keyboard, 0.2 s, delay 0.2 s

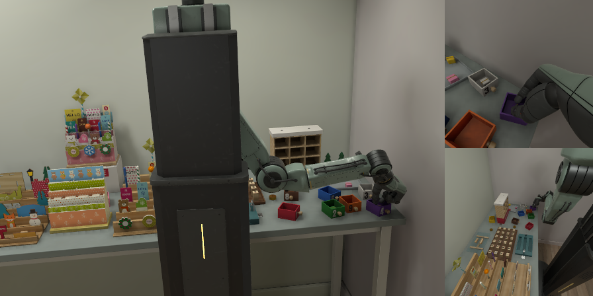R 540 735 1441, -19 91 38, 94 5 33, 0, tips 19 42 149, 21 70 150, 8 52 89, -13 48 80. Base. Camera 781, -2 33 94, 100 5 0

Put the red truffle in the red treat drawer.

> a6 r9 w17 q1
